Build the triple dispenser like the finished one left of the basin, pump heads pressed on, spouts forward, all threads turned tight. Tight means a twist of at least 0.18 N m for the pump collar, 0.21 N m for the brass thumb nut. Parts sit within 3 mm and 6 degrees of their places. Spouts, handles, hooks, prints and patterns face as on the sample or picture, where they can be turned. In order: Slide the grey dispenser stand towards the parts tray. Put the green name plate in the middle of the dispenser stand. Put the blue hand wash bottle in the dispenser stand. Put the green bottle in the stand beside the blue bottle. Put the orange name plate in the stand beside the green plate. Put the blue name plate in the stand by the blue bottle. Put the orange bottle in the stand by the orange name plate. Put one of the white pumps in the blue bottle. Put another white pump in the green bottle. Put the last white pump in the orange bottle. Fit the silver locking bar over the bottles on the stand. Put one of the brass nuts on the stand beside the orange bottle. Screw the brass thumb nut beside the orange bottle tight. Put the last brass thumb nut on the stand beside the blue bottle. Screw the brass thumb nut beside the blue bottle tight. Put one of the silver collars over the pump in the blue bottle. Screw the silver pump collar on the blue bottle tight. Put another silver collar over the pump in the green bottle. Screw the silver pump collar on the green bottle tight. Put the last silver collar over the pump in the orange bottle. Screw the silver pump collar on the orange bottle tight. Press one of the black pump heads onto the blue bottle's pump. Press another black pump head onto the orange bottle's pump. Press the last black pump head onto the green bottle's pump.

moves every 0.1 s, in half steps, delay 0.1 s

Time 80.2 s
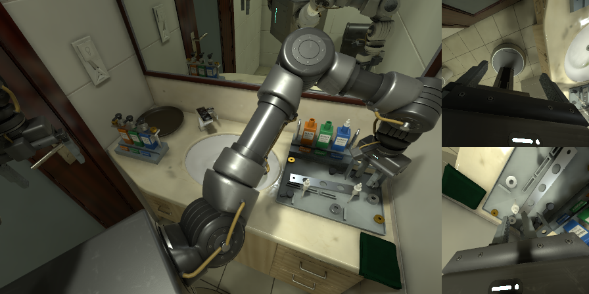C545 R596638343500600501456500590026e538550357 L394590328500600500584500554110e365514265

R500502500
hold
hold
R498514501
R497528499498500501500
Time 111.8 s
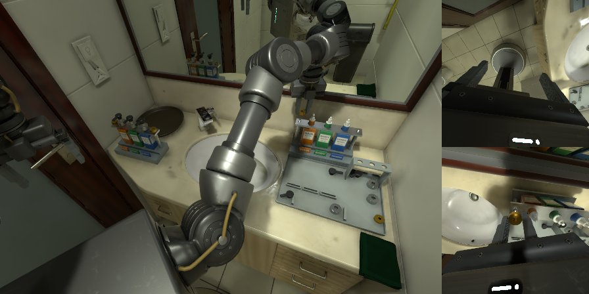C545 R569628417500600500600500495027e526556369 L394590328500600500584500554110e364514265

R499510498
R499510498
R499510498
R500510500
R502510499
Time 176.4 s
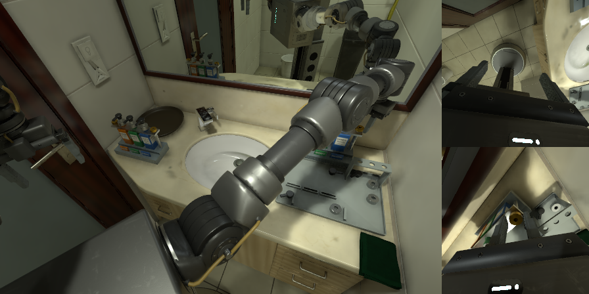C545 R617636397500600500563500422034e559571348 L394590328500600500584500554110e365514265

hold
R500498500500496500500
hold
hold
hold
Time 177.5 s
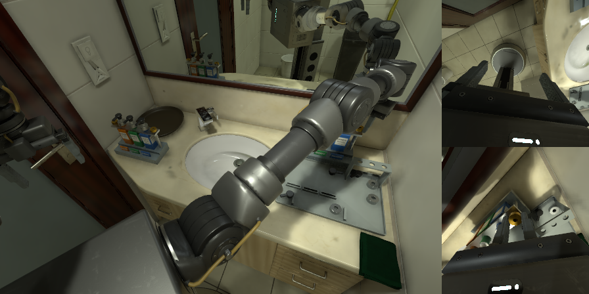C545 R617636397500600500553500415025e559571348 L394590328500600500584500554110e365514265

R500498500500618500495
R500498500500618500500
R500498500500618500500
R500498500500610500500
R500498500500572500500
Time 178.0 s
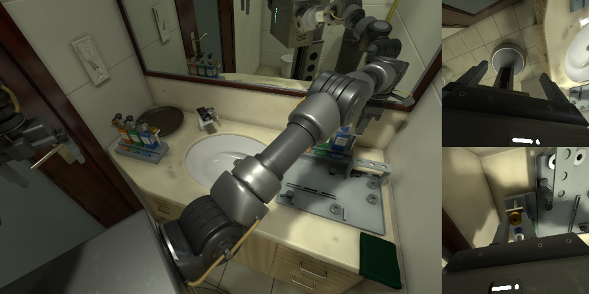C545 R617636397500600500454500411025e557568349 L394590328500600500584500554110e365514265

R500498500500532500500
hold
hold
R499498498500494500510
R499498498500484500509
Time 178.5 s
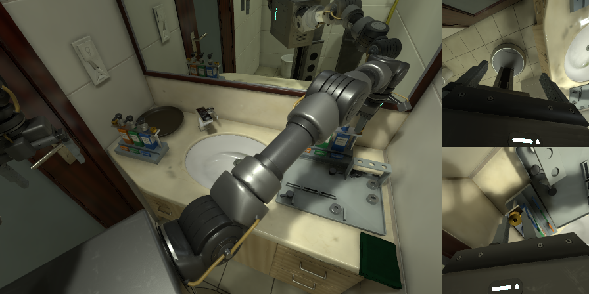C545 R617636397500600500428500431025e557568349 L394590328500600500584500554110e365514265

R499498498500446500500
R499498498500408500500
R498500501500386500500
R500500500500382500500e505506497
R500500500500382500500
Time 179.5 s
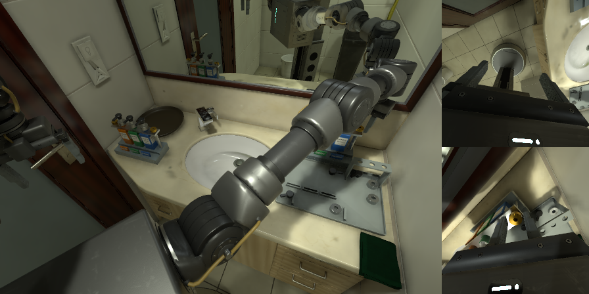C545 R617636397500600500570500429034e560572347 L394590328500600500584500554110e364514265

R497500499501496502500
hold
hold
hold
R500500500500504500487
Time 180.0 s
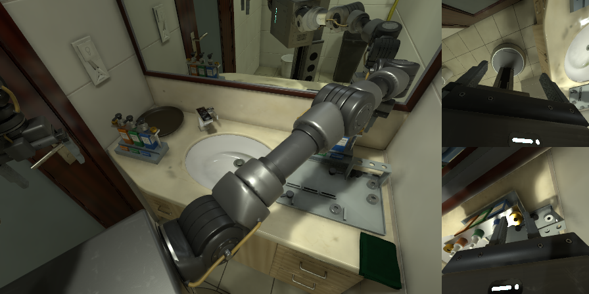C545 R617636397500600500578500438034e561574347 L394590328500600500584500554110e364514265

R500500500500514500500
R500500500500552500500
R500500500500592500500
R500500500500614500500
R500500500500618500495
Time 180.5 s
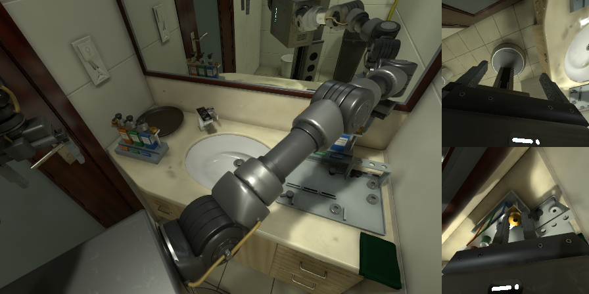C545 R617636397500600500553500415025e560572347 L394590328500600500584500554110e365514265

R500500500500618500500
R500500500500618500500
R498500501500616500500
R498500501500610500500
R498500501500572500500
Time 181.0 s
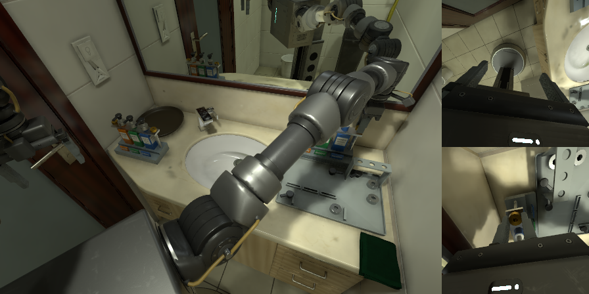C545 R617636397500600500454500411025e557567349 L394590328500600500584500554110e365514265

R500500500500530500500
hold
hold
R500498500500494500510
R500498500500484500509
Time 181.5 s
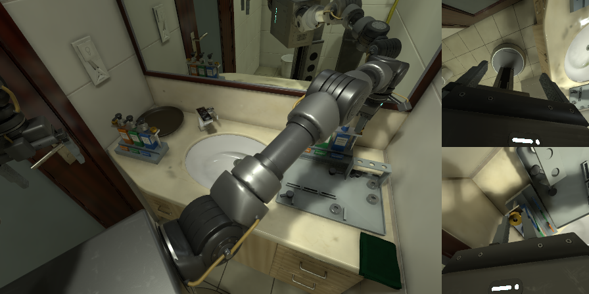C545 R617636397500600500428500431025e557567349 L394590328500600500584500554110e365514265

R500498500500448500500
R499500498500408500500
R499500498500386500500e503502496
R499500498500382500500
R498498501500384500500
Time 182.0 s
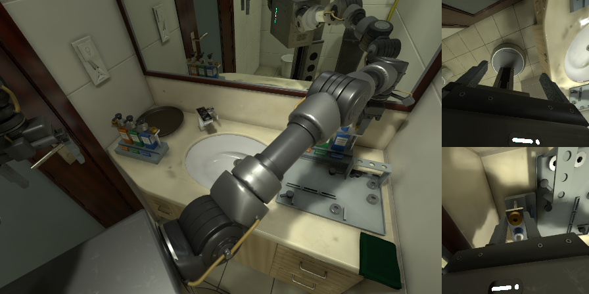C545 R617636397500600500475500403034e557568349 L394590328500600500584500554110e364514265

R500500500500380500500
R500500500500382500500
R499500498500390500500e515526494
R499500498498430501500
R499498498500472500500
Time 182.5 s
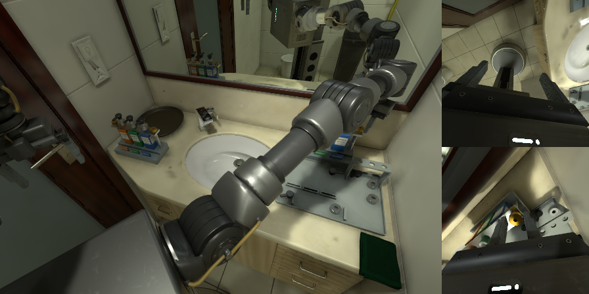C545 R617636397500600500570500428034e560572347 L394590328500600500584500554110e365514265

hold
R498498501501500502500
hold
hold
hold
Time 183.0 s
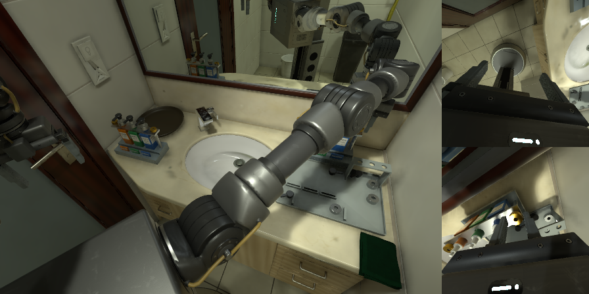C545 R617636397499600500579500438034e561574347 L394590328500600500584500554110e365514265

R500498500499504498487
R499498498499516498500
R500498500500552500500
R500498500500592500500
R500500500500614500500
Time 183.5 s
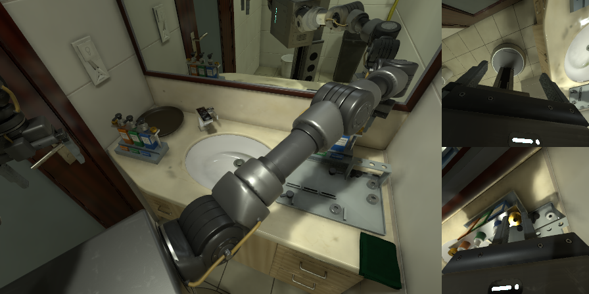C545 R617636397500600499569500427026e561573347 L394590328500600500584500554110e365514265

R500500500500618500500
R500500500502620499495
R500500500500620500500
R500500500500618500500
R500500500500612500500
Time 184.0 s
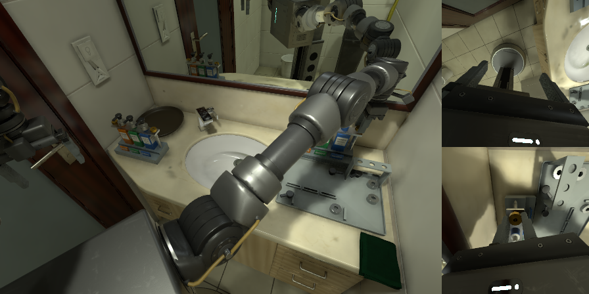C545 R617636397500600500473500404025e558568349 L394590328500600500584500554110e365514265

R500500500500572500500
R500500500500530500500
hold
hold
R500500500500496500510
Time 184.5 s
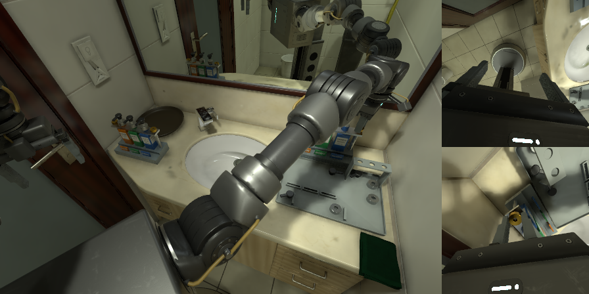C545 R617636397499600500428500431025e557568349 L394590328500600500584500554110e365514265

R500500500500484500509
R500498500500446500500
R500498500500408500500
R499498498500386500500e503500496
R499500498500384500500
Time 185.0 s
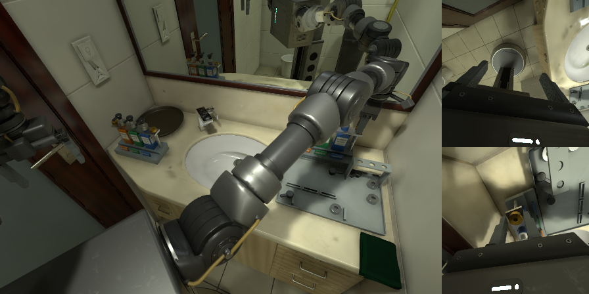C545 R617636397500600500456500410034e557568349 L394590328500600500584500554110e365514265

R497498499500382500500
R499500498500382500500
R500500500501382502500e513522495
R500500500501390502500
R500500500500426500500
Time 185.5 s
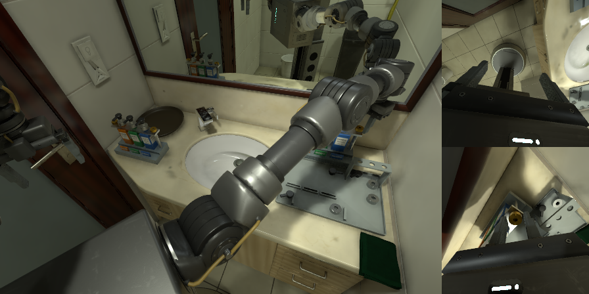C545 R617636397500600500554500416034e559571348 L394590328500600500584500554110e365514265

hold
R499498498500496500500
hold
hold
R500500500500504500487
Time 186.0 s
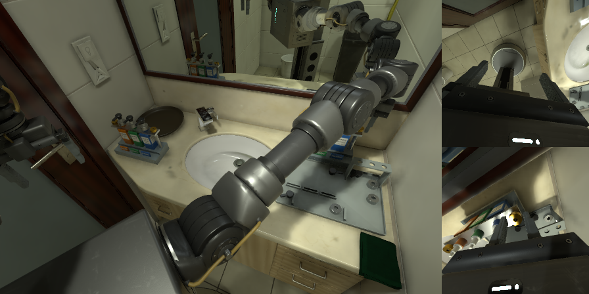C545 R617636397500600500579500438034e561573347 L394590328500600500584500554110e365514265

R498500501500516500500
R498500501500552500500
R500498500500592500500
R500498500500614500500
R500498500500618500500
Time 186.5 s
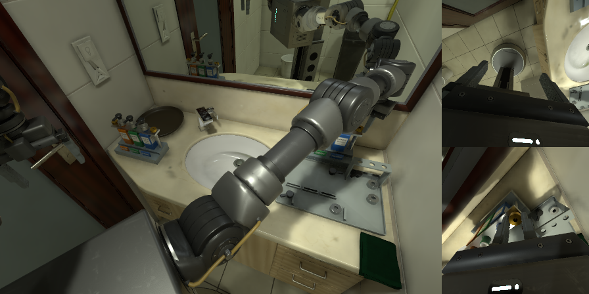C545 R617636397500600500553500415025e559571348 L394590328500600500584500554110e365514265

R500498500500618500495
R500498500500618500500
R498498501500618500500
R498498501500610500500
R498498501500572500500
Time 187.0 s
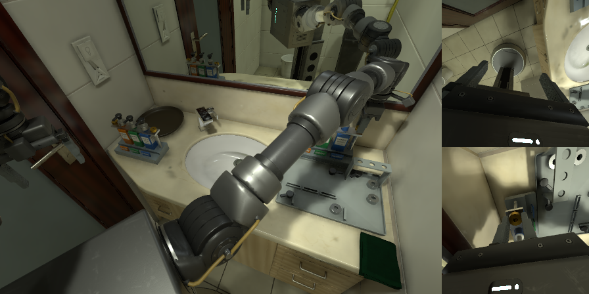C545 R617636397500600500454500411025e557568349 L394590328500600500584500554110e365514265

R500498500500530500500
hold
hold
R500498500500496500510
R498498501500484500509
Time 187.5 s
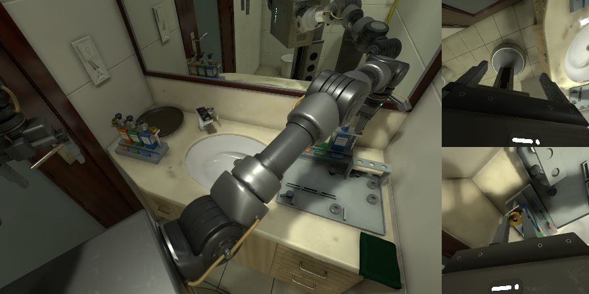C545 R617636397500600500428500431025e557568349 L394590328500600500584500554110e365514265

R498498501500446500500
R499500498500408500500
R501500497500388500500
R499500498500382500500e506504494
R499500498500380500500
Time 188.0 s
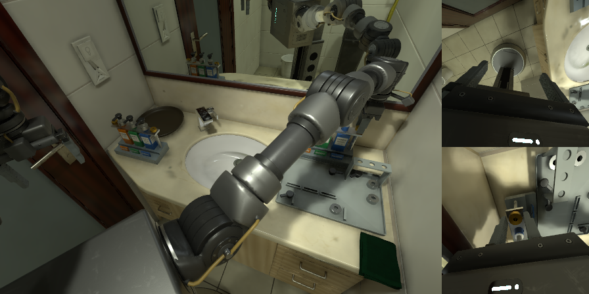C545 R617636397500600500474500403034e557568349 L394590328500600500584500554110e365514265

R500498500500382500500
R499500498500382500500e513524495
R499500498500390500500
R499500498499428503500
R500498500500470500500
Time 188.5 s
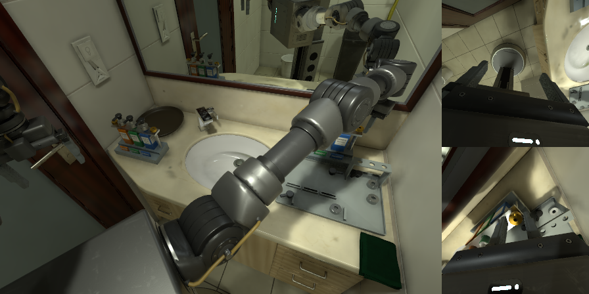C545 R617636397500600500570500428034e560572347 L394590328500600500584500554110e365515265

Re498496501
R500498500500502500500
hold
hold
R500500500500500500500
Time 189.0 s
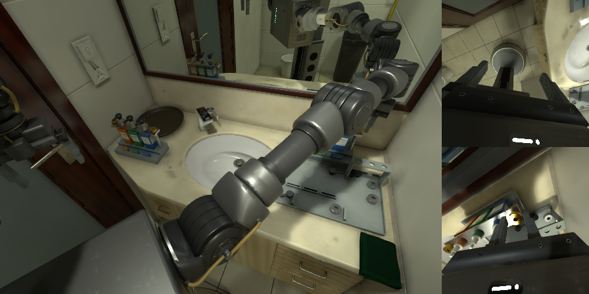C545 R617636397500600500578500438034e561574347 L394590328500600500584500554110e365514265

R498500501500502500487
R497498499500506500500
R499498498500532500500
R500498500500572500500
R500500500500606500500
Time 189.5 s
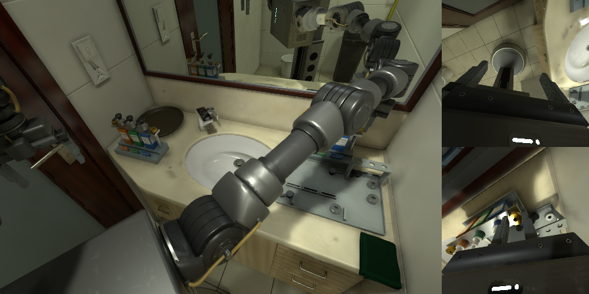C545 R617636397500600500573500432026e561573347 L394590328500600500584500554110e365514265

R500500500500618500500
R500500500500618500495
R500500500500618500500
R500500500500616500500
R500500500500618500500
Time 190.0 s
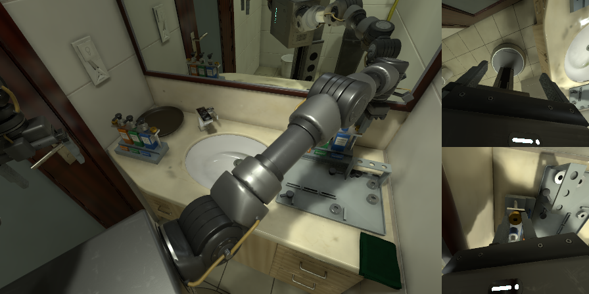C545 R617636397499600500483500401025e558568348 L394590328500600500584500554110e365514265

R500500500500594500500
R500500500500550500500
hold
hold
hold
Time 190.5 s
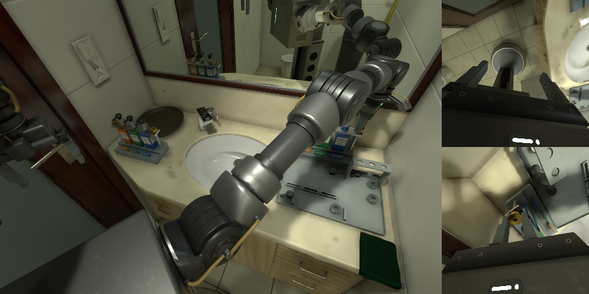C545 R617636397500600500428500431025e557568349 L394590328500600500584500554110e365514265

R499500498500496500510
R499500498500484500509
R500500500500446500500
R500498500500408500500
R499498498500388500500
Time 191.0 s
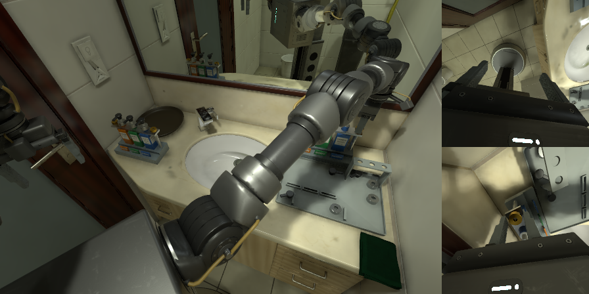C545 R617636397500600500447500415034e557567349 L394590328500600500584500554110e365514265

R499498498500382500500e504504500
R500500500500380500500
R498500501500380500500
R499500498500380500500
R499498498500390500500
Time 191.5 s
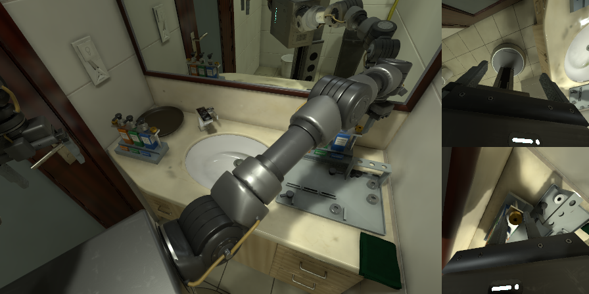C545 R617636397500600500546500411034e559570348 L394590328500600500584500554110e365514265

R499500498500428500500
hold
hold
hold
R500500500501504502487
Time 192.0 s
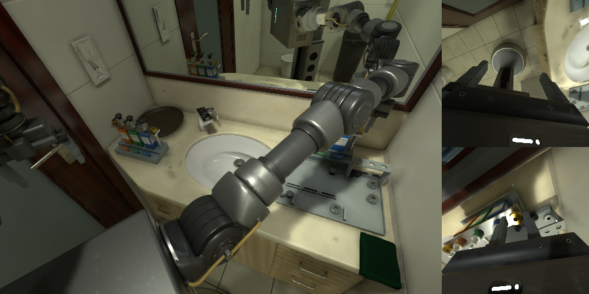C545 R617636397500600500579500438034e561573347 L394590328500600500584500554110e365514265

R500500500500516500500
R500500500500552500500
R500500500500592500500
R500500500500614500500
R500500500500620500495
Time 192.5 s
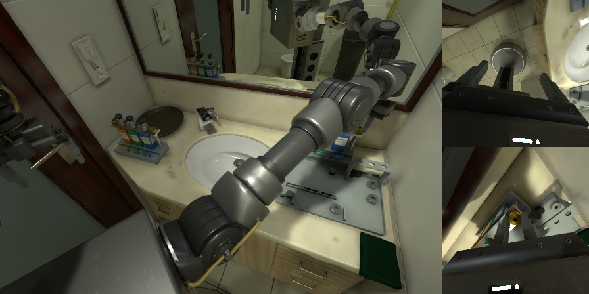C545 R617636397500600500545500411025e560571347 L394590328500600500584500554110e365514265

R500500500500618500500
R500500500500618500500
R500500500500618500500
R500500500500610500500
R500500500500572500500
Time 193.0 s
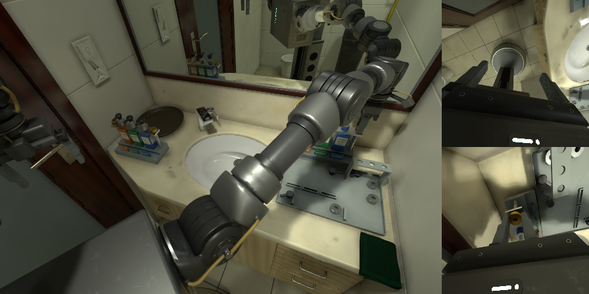C545 R617636397500600500445500416025e557568349 L394590328500600500584500554110e365514265

R500500500500530500500
hold
hold
R500500500500494500510
R500500500500484500509
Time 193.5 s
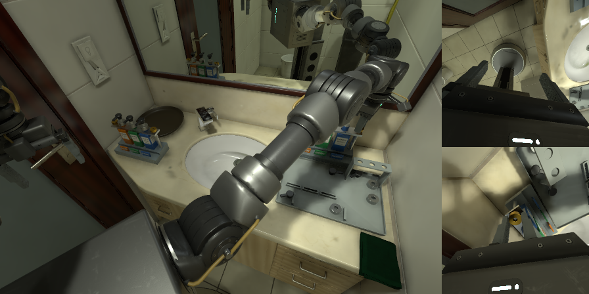C545 R617636397500600500428500431025e557568349 L394590328500600500584500554110e365514265

R500498500500448500500
R499498498500410500500
R497498499501386502500e504502495
R497498499501382502500
R500498500500382500500
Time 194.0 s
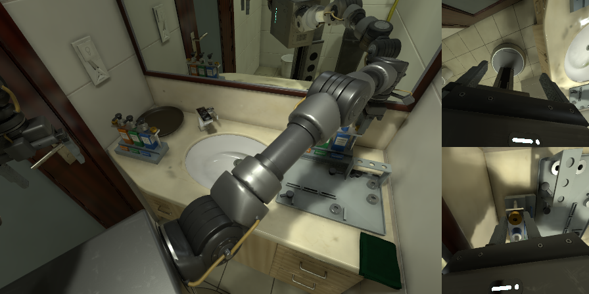C545 R617636397499600500485500401034e557568349 L394590328500600500584500554110e365514265

R500500500500382500500
R499500498500382500500
R499500498500390500500
R499500498500430500500
R500500500500472500500
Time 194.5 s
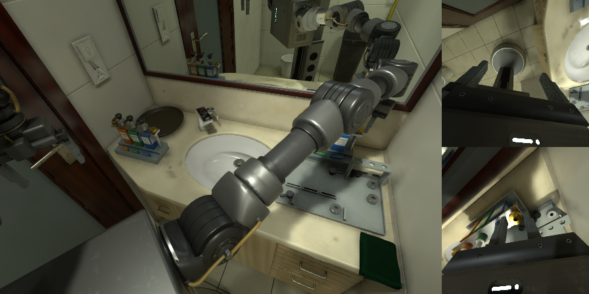C545 R617636397500600500575500434034e560572347 L394590328500600500584500554110e365514265

hold
hold
hold
R500498500500504500487
R500498500500516500500
R500498500500552500500
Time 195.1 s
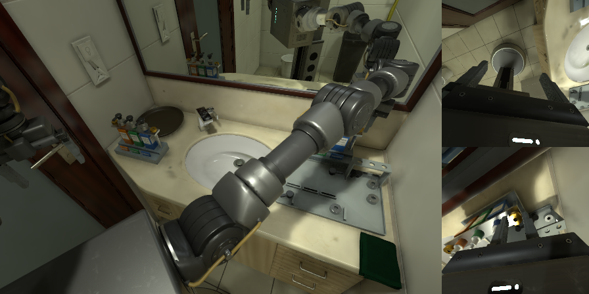C545 R617636397500600499577500436026e561574347 L394590328500600500584500554110e365514265

R498500501500592500500
R498500501500614500500
R498500501500618500495
R500500500500618500500
R500500500500618500500
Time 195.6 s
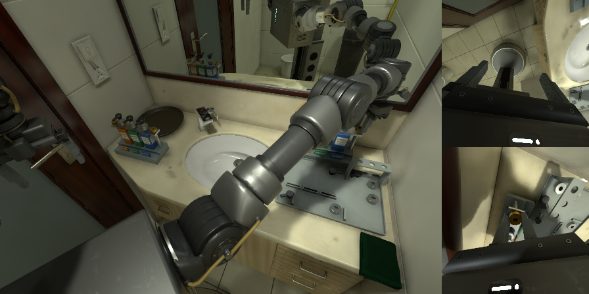C545 R617636397500600500504500400025e558570348 L394590328500600500584500554110e365514265

R500500500500618500500
R498500501500612500500
R498500501500572500500
R497500499500528500500
hold
